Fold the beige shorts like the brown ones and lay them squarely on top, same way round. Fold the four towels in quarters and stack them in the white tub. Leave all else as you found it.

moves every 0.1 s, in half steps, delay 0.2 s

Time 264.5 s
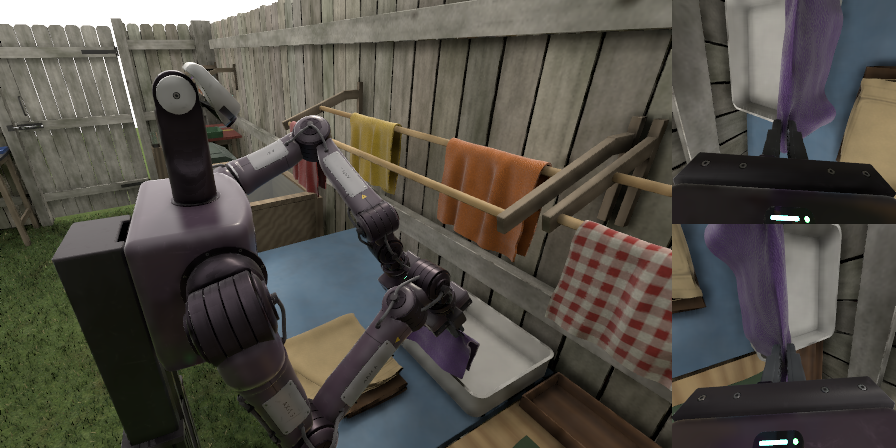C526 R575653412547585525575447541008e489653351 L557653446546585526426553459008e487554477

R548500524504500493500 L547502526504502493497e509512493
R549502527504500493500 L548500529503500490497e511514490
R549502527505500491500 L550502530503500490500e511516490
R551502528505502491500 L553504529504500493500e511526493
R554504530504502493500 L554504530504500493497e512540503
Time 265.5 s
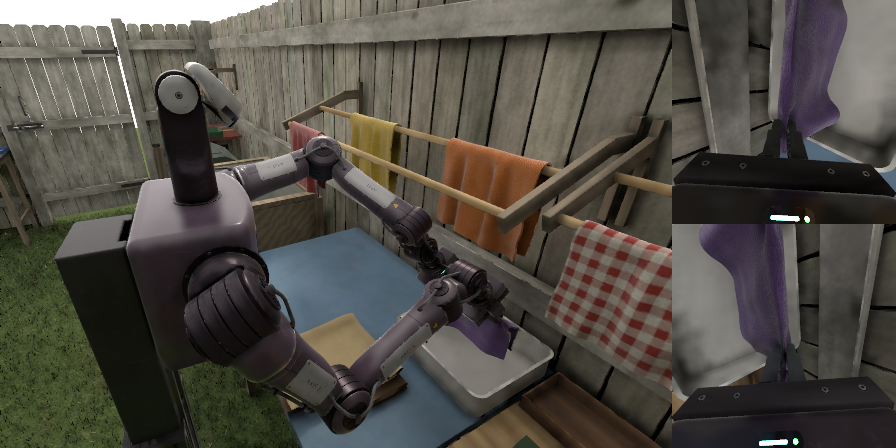C526 R607658429558575531566434536007e504644362 L589658462558575532434566464008e492568474

R549530527508500486500 L551528528505502487500
R537526520506500490500 L536526521504500489500
R527526514504500493500 L526526515505500491500e507552483
R520526510501500494500 L519526511504500493500
R517528510501500494500 L516528512503500495500
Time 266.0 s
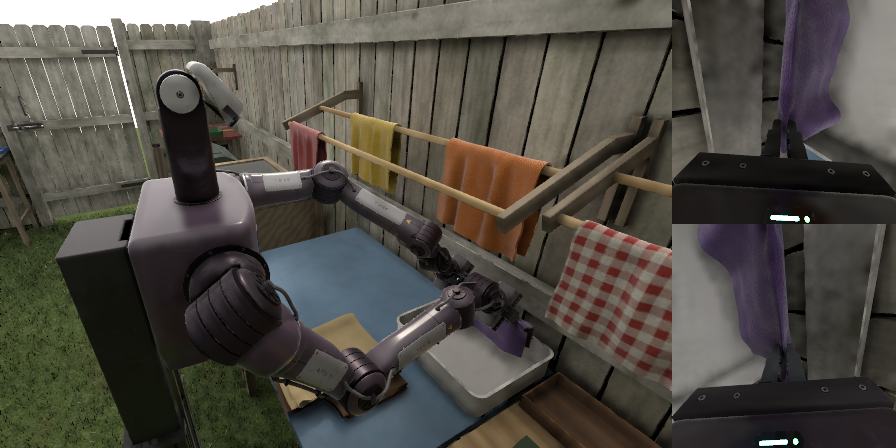C526 R620666436565568535560426532007e509639366 L602666470565567536441574468008e495583471

R512526507503500495500 L512526507501500494500
R505524503503500495500 L505526503501500494500
R497522498 L496522500
R489520496500502500500 L487520495500500500500e497528498
R482516492 L480516490499500502500
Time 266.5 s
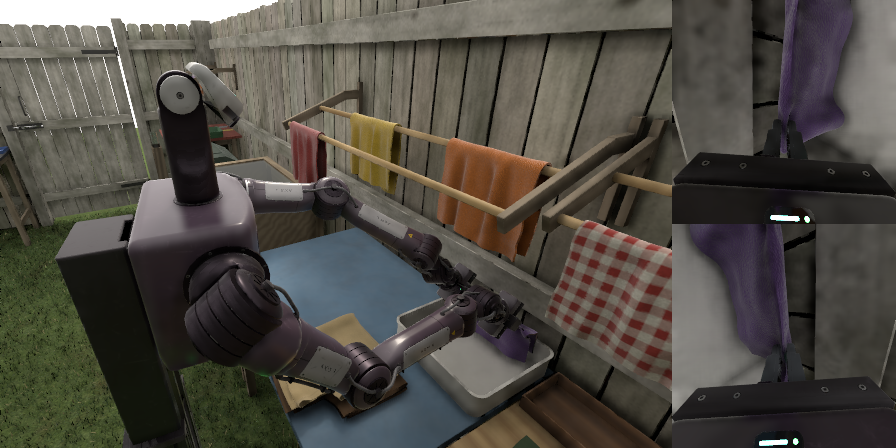C526 R623674438567565536557424531007e510638367 L605674472567564537444577469008e495591467

R477514488499500502500 L476514490499500502500
R475510487498498503500e487508499 L476508490498500503500
R475506487497498505500 L475506487497500505500
R473504486497500505500 L473504486497500505500
R474504485496500507500 L470504487496500507500
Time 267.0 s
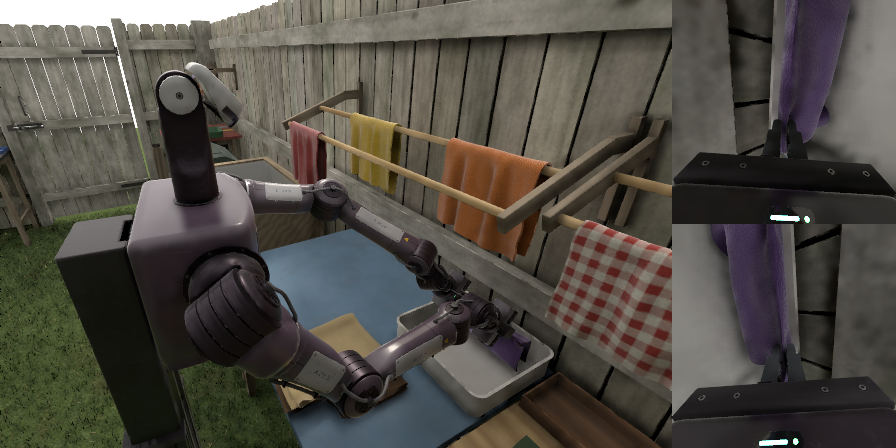C526 R618678435565567535559426532007e506642366 L600678469565567535441574468008e494592470

R471504485496500507500 L470504487496500507500
R471502485496500507500 L470504484496500507500
R468504483496500507500 L467502485496500507500
R471500483497500505500 L468500483496500507500
R479500488498500503500 L478500489
